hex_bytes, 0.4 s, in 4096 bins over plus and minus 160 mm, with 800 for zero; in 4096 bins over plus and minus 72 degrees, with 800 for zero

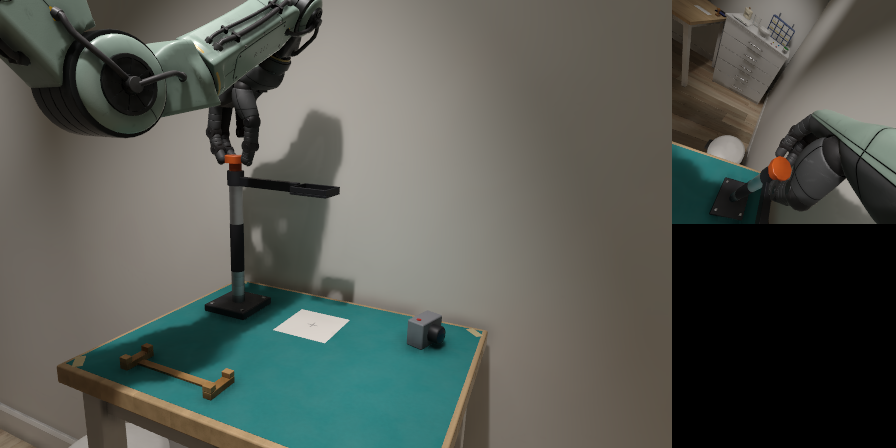R -175 58 797, 0 100 0, -77 0 64, 34, tips 19 29 148, 31 83 150, 8 81 150, -13 48 80. Camera 347, 1 22 98, 100 -3 0

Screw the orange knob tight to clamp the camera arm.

805803807806803B68DCC81088D7E57FC7B97F08007C37E48008007E5
